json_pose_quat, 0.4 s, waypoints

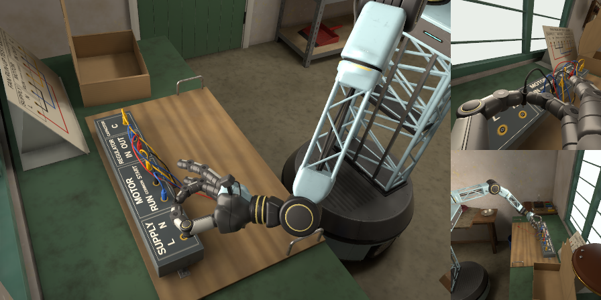R 974 168 121, 68 -69 -24, -71 -70 0, 5, tips 0 -18 158, 30 92 177, 0 10 160, -30 93 177. Camera 1213 660 847, -42 -57 -71, -84 53 7
{"arm": {"position": [0.974, 0.168, 0.121], "rotation": [0.240, 0.726, -0.304, 0.568], "gripper": 0.005, "thumb": [0.000, -0.018, 0.158], "index": [0.030, 0.092, 0.177], "middle": [0.000, 0.010, 0.160], "ring": [-0.030, 0.093, 0.177]}}

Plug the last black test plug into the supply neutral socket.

{"arm": {"position": [0.975, 0.170, 0.106], "rotation": [0.265, 0.716, -0.306, 0.569], "gripper": 0.000, "thumb": [0.000, -0.009, 0.154], "index": [0.030, 0.093, 0.177], "middle": [0.000, -0.002, 0.153], "ring": [-0.030, 0.094, 0.176]}}
